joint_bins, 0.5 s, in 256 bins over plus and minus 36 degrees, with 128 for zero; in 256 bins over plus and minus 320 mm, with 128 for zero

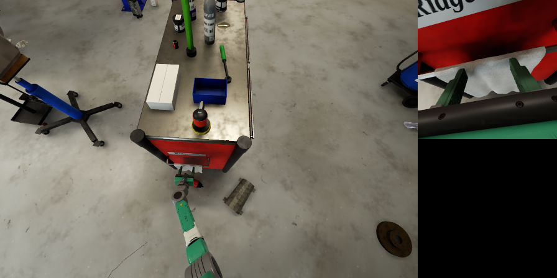R joints -40 -5 3 60 -79 -30 -79, 397 155 634, 82 0 -57, 0 -100 0, 70. Torso joints 277. Base. Camera 256 4 1565, 36 2 -93, 7 -100 0

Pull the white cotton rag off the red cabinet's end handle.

129 134 130 119 121 131 134 162 128 128 128 128
